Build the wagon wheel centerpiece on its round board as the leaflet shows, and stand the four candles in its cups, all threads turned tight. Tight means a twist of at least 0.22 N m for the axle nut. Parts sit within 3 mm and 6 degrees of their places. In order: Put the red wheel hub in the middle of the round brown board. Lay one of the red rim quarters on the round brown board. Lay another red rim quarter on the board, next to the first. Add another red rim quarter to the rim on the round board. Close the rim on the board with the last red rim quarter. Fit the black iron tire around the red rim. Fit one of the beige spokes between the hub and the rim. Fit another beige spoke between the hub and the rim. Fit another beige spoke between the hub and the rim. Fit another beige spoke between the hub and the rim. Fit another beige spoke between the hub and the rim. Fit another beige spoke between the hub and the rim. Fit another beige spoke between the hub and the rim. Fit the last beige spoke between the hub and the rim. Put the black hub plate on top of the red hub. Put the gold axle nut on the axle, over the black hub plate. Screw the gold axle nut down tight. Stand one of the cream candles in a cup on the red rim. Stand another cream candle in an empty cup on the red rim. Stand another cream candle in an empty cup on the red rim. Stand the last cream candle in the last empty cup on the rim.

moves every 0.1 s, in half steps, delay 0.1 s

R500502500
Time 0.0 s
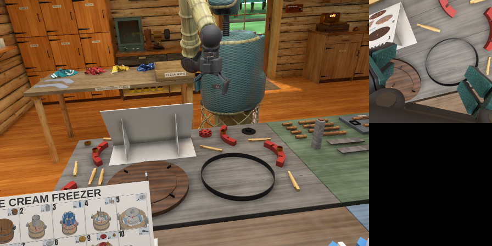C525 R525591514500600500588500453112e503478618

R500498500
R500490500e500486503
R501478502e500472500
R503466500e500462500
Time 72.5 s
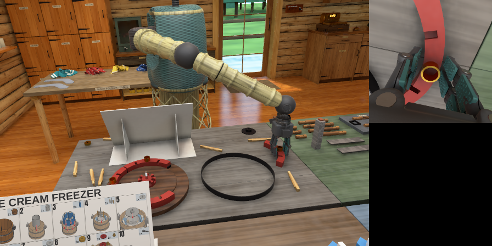C525 R606667510500600499600500504044e501557537

R500500500
hold
R500498500
hold
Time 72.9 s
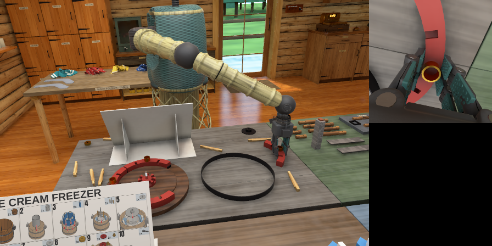C525 R606667510500600499600500504030e501557537

R498498501
R498496501
R493480500
R484464502
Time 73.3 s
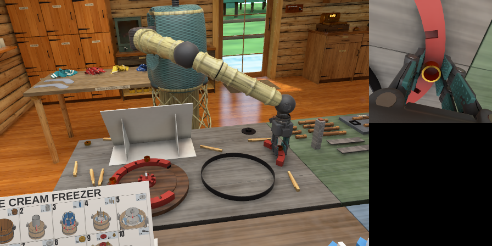C525 R605665510500600499600500504030e500556537

R455458503
R425464502e425448461
R399470497e401444455
R380474491503498500500e394438458
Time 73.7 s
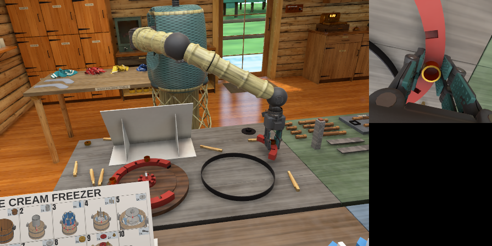C525 R593657510500600498600500505030e491546531

R371476482e384442463
R371482475501498502500e386456469
R374486463501498502500e391466475
R377490453502498503500e394476480
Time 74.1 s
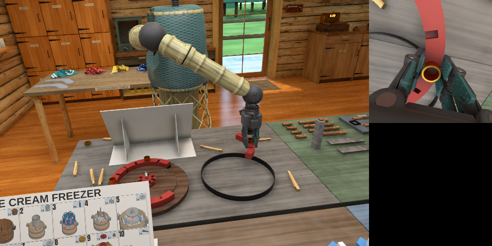C525 R569652507501600498600499506030e467534523

R380496443501496502500e398482485
R383500437e399486489
R386502434e404494493
R388500433501498502500e409496497
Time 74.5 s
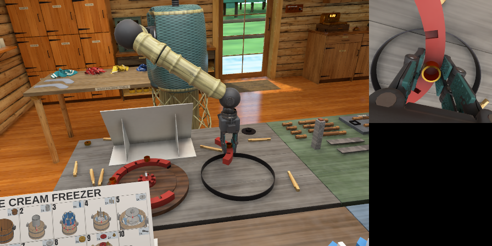C525 R540650493501600499600500508030e443530520

R388502433e411498500
R389502432500498500500e414500503
R389502432e417504505
R388500430498498501500e420502509
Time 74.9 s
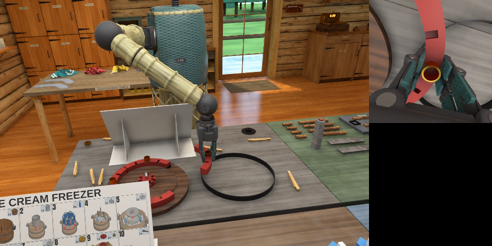C525 R515651478500600500600500510030e424530519

R393502434e430506509
R406508442e440510509
R430520457
R456530473
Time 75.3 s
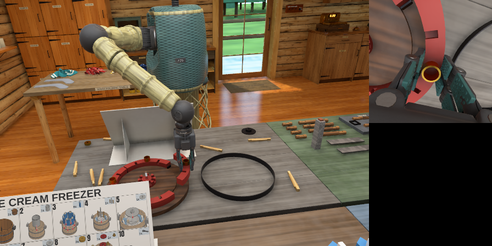C525 R493651464500600499599500510030e407533521

R479526488
R495514496
hold
hold
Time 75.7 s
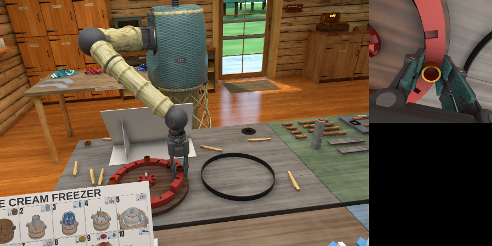C525 R488656462500600499599500510030e405535521

hold
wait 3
R504500502
hold
hold
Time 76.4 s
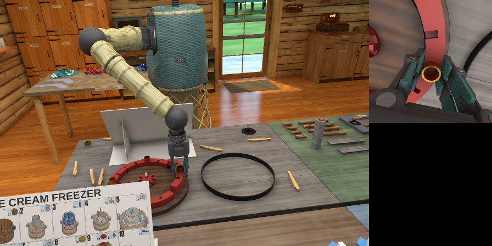C525 R488656462500600499599500510030e405535521

hold
R500502500
R499504498
R499508498
R499510498
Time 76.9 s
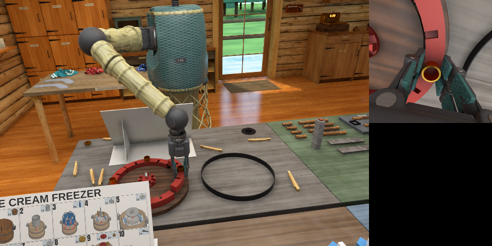C525 R489656462500600499599500510030e405535521

R500512500
R500510500
R500510500
R500510500
